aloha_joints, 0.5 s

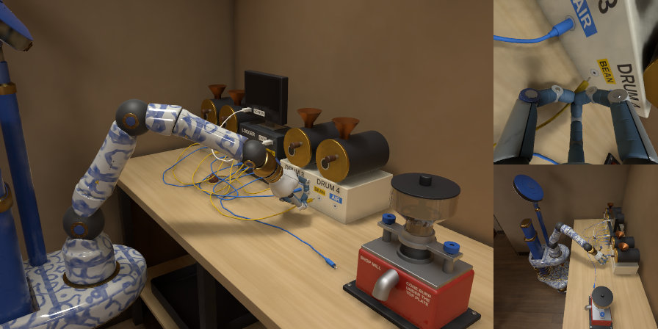R joints 29 24 -5 91 41 31 -1, 634 -277 47, 69 -8 -72, 32 -86 40, 1, tips 0 -10 133, 5 3 131, -8 6 133. Torso joints 277. Base. Camera -171 -1165 599, 52 78 -34, 83 -56 -1
[0.505, 0.411, -0.084, 1.595, 0.716, 0.535, -0.010, 0.01, 0.000, -0.010, 0.133, 0.005, 0.003, 0.131, -0.008, 0.006, 0.133, 0.277, 0.000, 0.000, 0.000]

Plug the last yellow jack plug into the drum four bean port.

[0.431, 0.461, -0.148, 1.507, 0.626, 0.570, 0.129, 0.00, 0.000, -0.004, 0.129, 0.000, 0.001, 0.128, 0.000, 0.000, 0.127, 0.277, 0.000, 0.000, 0.000]
